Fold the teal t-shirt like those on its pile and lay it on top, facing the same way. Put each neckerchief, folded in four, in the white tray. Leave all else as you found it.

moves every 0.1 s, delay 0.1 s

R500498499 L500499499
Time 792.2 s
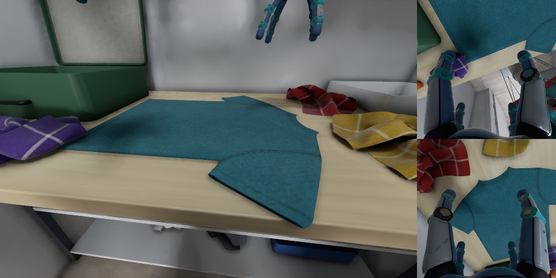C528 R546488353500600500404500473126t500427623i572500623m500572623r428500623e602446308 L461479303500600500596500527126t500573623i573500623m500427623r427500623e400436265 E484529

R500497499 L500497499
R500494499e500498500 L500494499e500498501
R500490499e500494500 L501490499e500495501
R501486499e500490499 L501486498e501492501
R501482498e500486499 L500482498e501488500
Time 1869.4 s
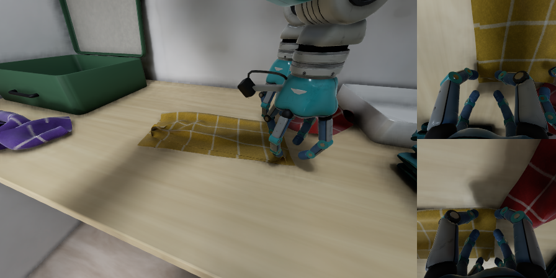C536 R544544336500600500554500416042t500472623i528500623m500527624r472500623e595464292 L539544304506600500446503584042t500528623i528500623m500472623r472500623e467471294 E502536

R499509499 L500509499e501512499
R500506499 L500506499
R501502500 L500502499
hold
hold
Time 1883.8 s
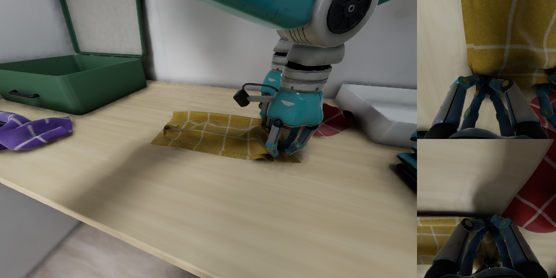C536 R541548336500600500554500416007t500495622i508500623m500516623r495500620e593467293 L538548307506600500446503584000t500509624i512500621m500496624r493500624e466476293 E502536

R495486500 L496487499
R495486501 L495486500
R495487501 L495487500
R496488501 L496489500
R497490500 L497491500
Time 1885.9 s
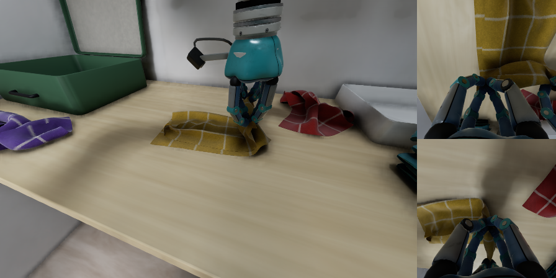C536 R524532340498600502554503416007t500495622i508500623m500516623r495500620e580460295 L519532310512599501447505584000t500509624i512500621m500496624r493500624e442464301 E502536

R479494506503500503500 L474494504502500497500
R478496506503500504500 L473496504502500497500
R478498505504500504500 L474499505502500497500
R478501505504500504500 L475501505502500497500
R477504505504500504500 L474504504503500497500
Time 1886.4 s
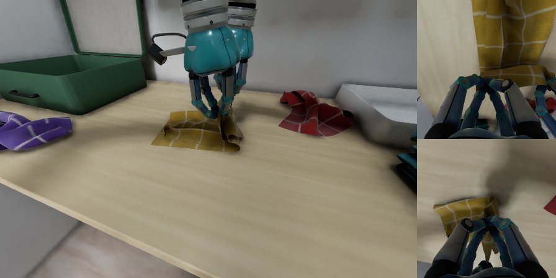C536 R511530344492599507554511416007t500495622i508500623m500516623r495500620e572461296 L505530314518598505447506585000t500509624i512500621m500496624r493500624e425463302 E502536

R477506505504500504500 L474506504503500497500
R477507505504501504500 L474508504502500497500
R477508506504501504500 L475508505502500497500
R477509506504500504500 L476509505503500497500
R478508505504500504500 L476510504503500498500
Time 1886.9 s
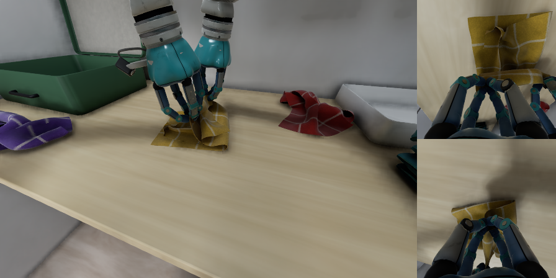C536 R498534347484598514552520417007t500495622i508500623m500516623r495500620e563466296 L491534317524597509447505585000t500509624i512500621m500496624r493500624e409465299 E502536

R480508504504500504500 L478510503502499498500
R483508504503500503500 L482509503502499498500
R487507503502500502500 L486507503502500499500m500536462
R491504502502500502500 L490505501i467500473
R496501501 L495503500
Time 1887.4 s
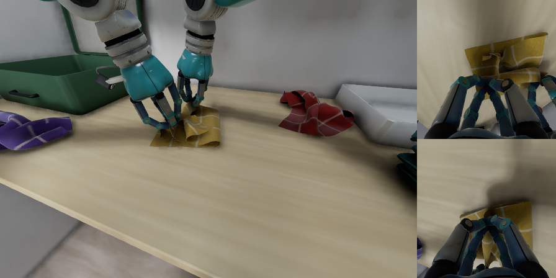C536 R488539350478596519551528418007t500495622i508500623m500516623r495500620e555471295 L481539320528595514446503584000t500509624i511500621m500496624r494500624e398468295 E502536

hold
L500499499
hold
R500499500
R498499500 L498499498
R496500500501500500500 L495500498
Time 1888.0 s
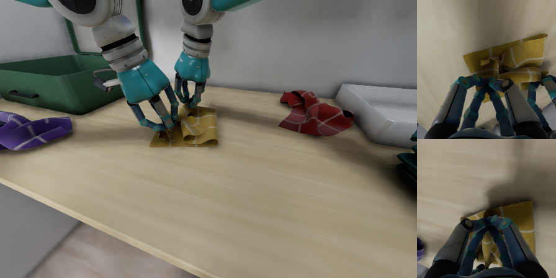C536 R486540350477595520550529419007t500495622i508500623m500516623r495500620e554472295 L479540320528595514447503585000t500509624i511500621m500496624r494500624e397469295 E502536

R494501500502500501500 L493501498500500500500
R493502501 L493502497
R494503501501500501500 L495504497
R496504500501500501500 L496506497
R499505501501500501500 L498506498
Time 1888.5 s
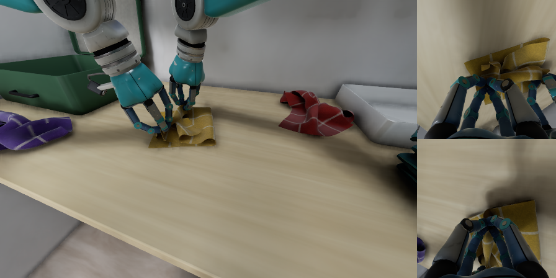C536 R483541350475594522550532419007t500495622i508500623m500516623r495500620e551473294 L476542320528595515447503584000t500509624i511500621m500496624r494500624e395469293 E502536

R500506501 L500507497
R501505501 L502507497
R501504501 L502505497
hold
hold
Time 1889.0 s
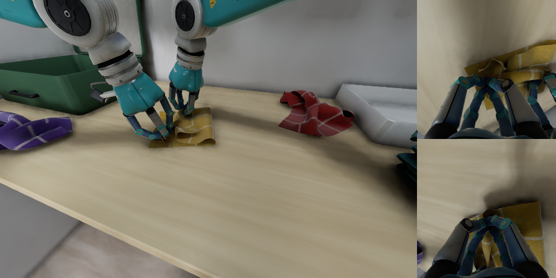C536 R482545350475594522550532420007t500495622i508500623m500515623r495500620e549476293 L476545320528595515447503584000t500509624i511500621m500496624r494500624e395472293 E502536

L500500498
hold
Rm500462469 Lt500470477i467500474m500535464r538500464
Rt500516487i474500478m500471479r522500482 Lt500479484i476500483m500525476r528500476
Rt500496497i497500494m500491494r500500497 Lt500499495i496500497m500501493r503500493
Rt500484500i515500499m500507499r482500502 Lt500514499i512500502m500482499r484500499
Rt500480502i518500501m500509500r479500504 Lt500516500i515500503m500478500r481500500
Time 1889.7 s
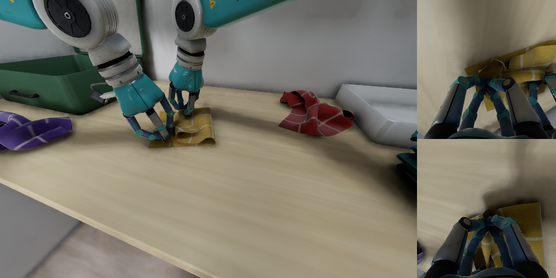C536 R482545350475594522550532420011t500493620i509500622m500517623r494500619e549476293 L476545320528595515447503584003t500511622i511500620m500494622r492500622e395472293 E502536

Ri518500502m500511501r479500504 Lt500515501i516500503m500478501r482500501
Rt500493501i509500501m500506501r491500501 Lt500506501i508500502m500489501r491500501
Rt500499500i502500500r498500500 Lt500501500i502500501m500497501r497500501
Lt500499500m500501501r500500501
R500498499
L500497499r501500500
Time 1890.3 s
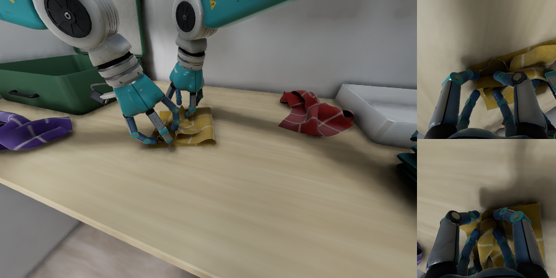C536 R482545351475594523550532420037t500475623i525500623m500525623r475500623e549476293 L476545319528595514447503584037t500525623i525500623m500474623r474500623e395472293 E502536

R499497499
hold
R499497499 L499498500
L499497500
hold
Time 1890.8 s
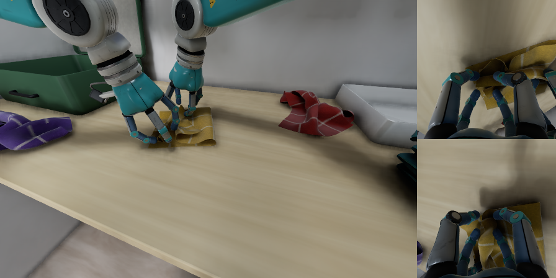C536 R482544351475594522550532419037t500475623i525500623m500525623r475500623e549476293 L476545319528595514447503584037t500525623i525500623m500475623r475500623e395472293 E502536

R500498499
L500498499
R500497499
hold
hold
hold
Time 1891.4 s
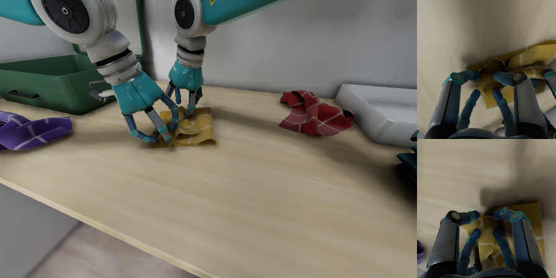C536 R482544351475594522550532420037t500475623i525500623m500525623r475500623e549475293 L476544320528595514447503585037t500525623i525500623m500475623r475500623e395471293 E502536

hold
R500493499t500497500i503500500m500503500r497500500 L498493499500500501500t500502500i503500500m500497500r497500500
R500487498 L497486498499500503500
R501481497m500502500 L497481498498500504500t500502500i502500500m500498500
R502478496 L497480499497500505500
R505478497498500498500 L499482499497500505500
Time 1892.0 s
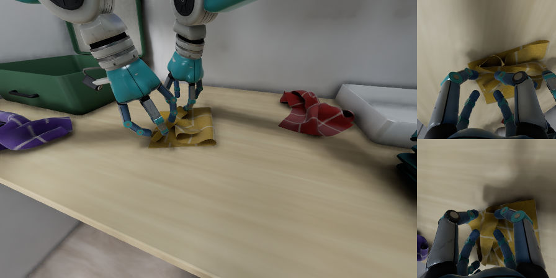C536 R482538350475594523550533420042t500472623i527500623m500528623r473500623e551472294 L475539319523596512447502584041t500527623i528500623m500473623r472500623e395468293 E502536

R508479497497500496500 L501485500498500505500
R512480497497500496500 L501487500498500505500
R515481496496500496500 L502487499497500504500
R519483495496500496500 L503488499497500504500
R522483494496500496500 L503489500498500504500e511490505
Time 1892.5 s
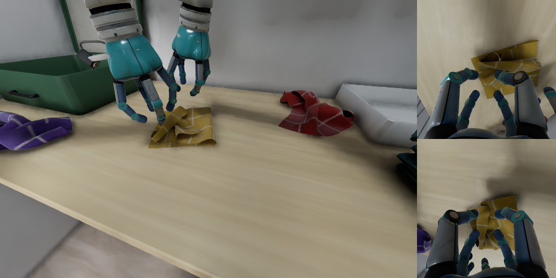C536 R489528349481597517551524418042t500472623i528500623m500528623r472500623e554465295 L475532319515599507446502584041t500528623i528500623m500473623r472500623e399463295 E502536

R527485494496500496500 L505491499498500505500
R530486494496500496500 L506491499498500505500
R534488494496500496500 L507493500498500504500
R536490494497500496500 L508494501498500504500
R536493494497500496500 L509495500498500504500
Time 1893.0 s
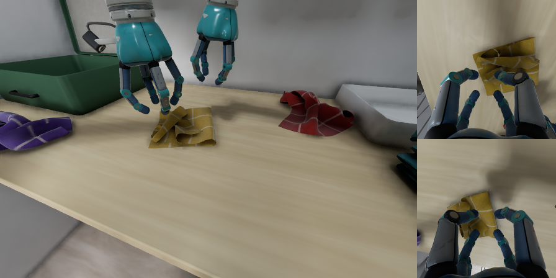C536 R505521345489599510553515416042t500472623i528500623m500528623r472500623e567459296 L478528319506600503446500584041t500528623i528500623m500473623r472500623e405459297 E502536

R534494494497500496500 L510496500498500504500
R528496495497500497500 L508498500498500503500
R521498497498500498500 L506498500499500502500
R511499498
L501499499
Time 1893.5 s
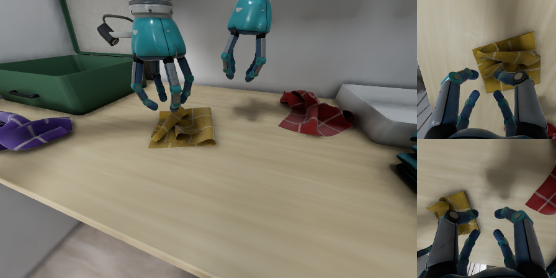C536 R520520343494600506553508416042t500472623i528500623m500528623r472500623e579456295 L482527320500600500446500584041t500528623i528500623m500473623r472500623e413458300 E502536

L500499499
hold
R501498499 L500499500t500499499i498500499m500502499r502500499
R504497496 L499501504t500499500i499500500m500501500r501500500
R508496494499500499500 L497503509
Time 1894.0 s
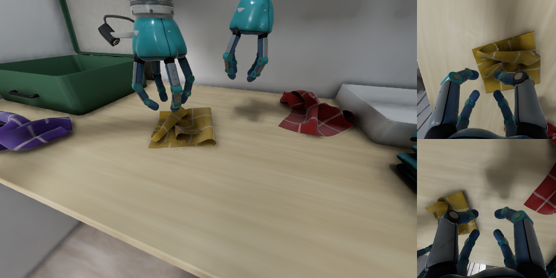C536 R521519343494600506553508416042t500472623i528500623m500528623r472500623e580455295 L482527320500600500446500584040t500527623i527500623m500473623r473500623e413458300 E502536

R514495492 L496506514500501500500
R518494489499500499500 L495508518500502500500
R523493487498500498500e520491494 L495509520
R525492486498500497500e520489493 L495510520500502500500
R525492486498500498500 L495510518
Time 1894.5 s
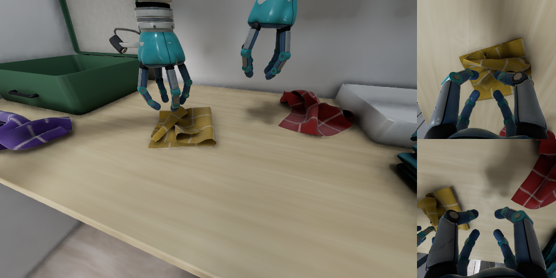C536 R530517338497600503554505416042t500472623i528500623m500528623r472500623e588452293 L479532330500600500448500585039t500527623i527500623m500473623r473500623e414461300 E502536

R526493487498500498500 L497509515501502500500
R526494488498500498500 L498509511
R526494490498500498500 L499508507
R526494490 L500508504500501500500
R527494490 L500507503
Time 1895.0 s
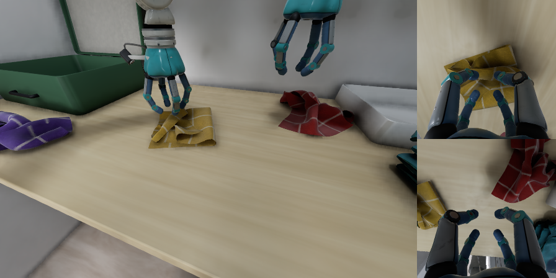C536 R545514332500600500554500416042t500472623i528500623m500528623r472500623e600449288 L478538337500600500450500587039t500527623i527500623m500473623r473500623e417466301 E502536

R527494490 L500507503
R527495490 L500507502
R527495490 L500508500
R527495491 L500508500
R525495492 L500509500
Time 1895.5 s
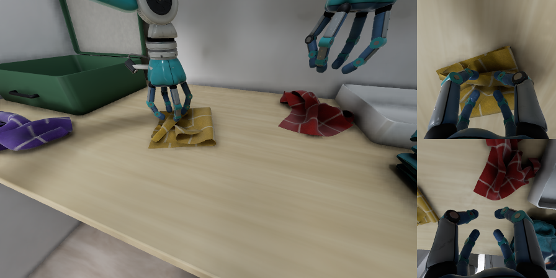C536 R560512326500600500554500416042t500472623i528500623m500528623r472500623e613447280 L478543338500600500451500587039t500527623i527500623m500473623r473500623e418469301 E502536

R523496492 L500509499
R518497494 L500507499
R512497496 L500505499
R506497497
hold
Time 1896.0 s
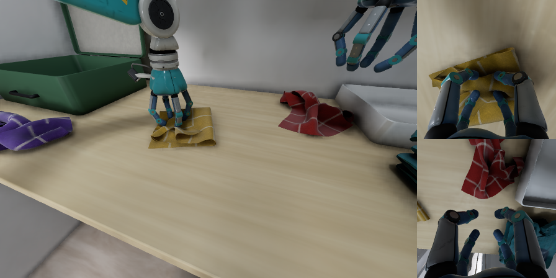C536 R569511324500600500554500416042t500472623i528500623m500528623r472500623e621446274 L478547338500600500451500587039t500527623i527500623m500474623r473500623e419472301 E502536

hold
Lm500499500
Lt500496500i495500500m500504500r505500500
Lt500495500m500505500
Lt500495500i494500500r506500500
Lt500495500i494500500m500505500r506500500
Lt500495500i494500500m500505500r506500500
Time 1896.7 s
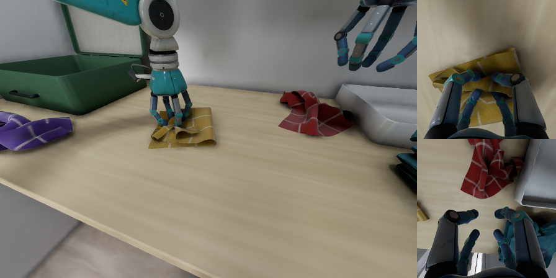C536 R570511324500600500554500416042t500472623i528500623m500528623r472500623e621446273 L478547338500600500451500587031t500522623i523500624m500478623r477500623e419472301 E502536

Lt500495500i494500500m500505500r506500500
Lt500495500i494500500m500505500r506500500
Lt500495500i493500499m500505500r506500499
Lt500495500i493500499m500506500r506500499
Lt500495500i493500499m500506499r506500499
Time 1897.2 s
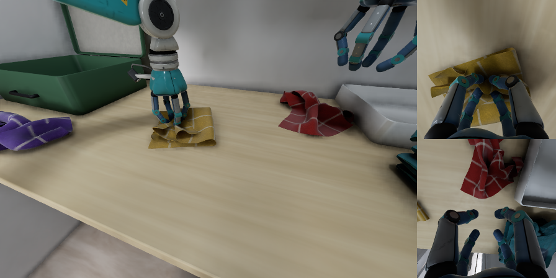C536 R570511324500600500554500416042t500472623i528500623m500528623r472500623e621446273 L478547338500600500451500587017t500515623i515500624m500484624r485500624e419472301 E502536

Lt500495500i494500500m500506500r505500500
Lt500494500i494500500m500507500r506500500
Lt500494499i494500499m500507499r506500499
Lt500492499i491500501m500509498r508500499
Lt500497498i490500500m500506497r504500498
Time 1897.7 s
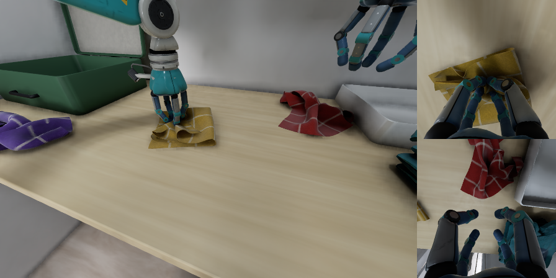C536 R570511324500600500554500416042t500472623i528500623m500528623r472500623e621446273 L478547338500600500451500587009t500510625i509500625m500488626r489500625e419472301 E502536

Lt500494497i490500498m500508496r507500497
Lt500483490i477500484m500524486r523500486
Lt500475483i464500468m500536473r536500472
Lt500470476i459500456m500542461r542500460
Li459500458m500541462r541500461
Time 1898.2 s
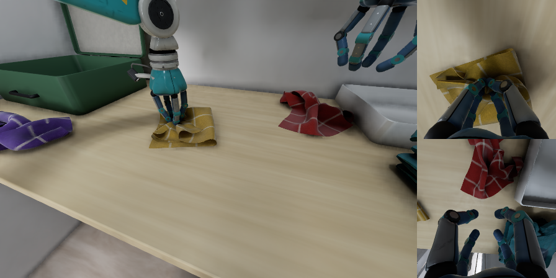C536 R570511324500600500554500416042t500472623i528500623m500528623r472500623e621446273 L478547338500600500451500587003t500507624i506500626m500490624r490500625e419472301 E502536

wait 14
L501498499
L502495499
L503492499
L504489499
L505486499
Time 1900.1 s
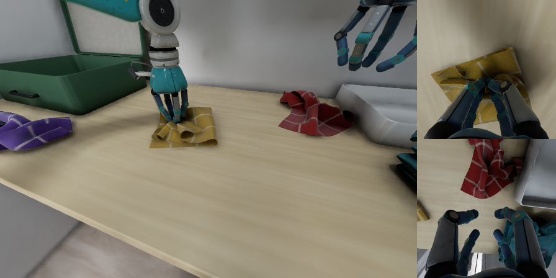C536 R570511324500600500554500416042t500472623i528500623m500528623r472500623e621446273 L479546338500600500451500587002t500506624i505500626m500491624r490500625e420471301 E502536

L505486499
L504487499
L504488499
L503490499
R500499499 L502492499
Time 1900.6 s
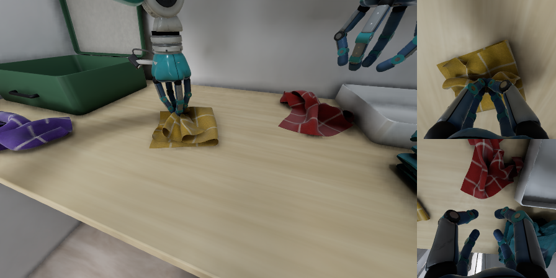C536 R570511324500600500554500416042t500472623i528500623m500528623r472500623e621446273 L481539338500600500451500587002t500506624i505500626m500491624r490500625e421468302 E502536

hold
hold
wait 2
L501498499
L504495499
L507491499
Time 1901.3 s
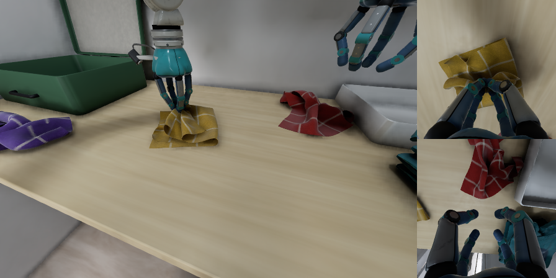C536 R570511324500600500554500416042t500472623i528500623m500528623r472500623e621446273 L482538338500600500451500587002t500506624i505500626m500491624r490500625e421467302 E502536

L511487499
L515484499
L518484499
L520485499
L522488499
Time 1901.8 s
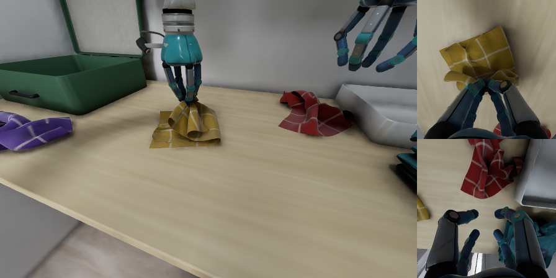C536 R570511324500600500554500416042t500472623i528500623m500528623r472500623e621446273 L489531338500600500451500587002t500506624i505500626m500491624r490500625e427464302 E502536

L523491499501500499500
L524494499502500497500
L524495498502500496500
L525496498502500496500
L526497499503500496500
